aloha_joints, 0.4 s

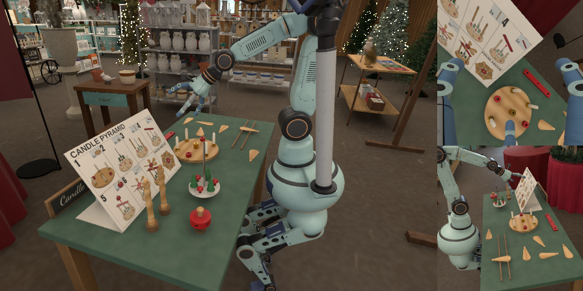R joints 2 -22 130 1 18 85, 423 -14 294, 67 -2 -74, 2 -100 5, 142, tips 0 -80 147, 69 40 147, -69 40 147. Torso joints 139. Base. Camera 240 936 624, 3 -88 -47, -100 -4 2
[0.033, -0.378, 2.267, 0.014, 0.315, 1.488, 1.00, 0.000, -0.080, 0.147, 0.069, 0.040, 0.147, -0.069, 0.040, 0.147, 0.139, 0.000, 0.000, 0.000]

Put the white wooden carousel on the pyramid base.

[-0.138, -0.424, 2.283, -0.106, 0.429, 1.505, 0.77, 0.000, -0.065, 0.147, 0.052, 0.030, 0.147, -0.052, 0.030, 0.147, 0.139, 0.000, 0.000, 0.000]
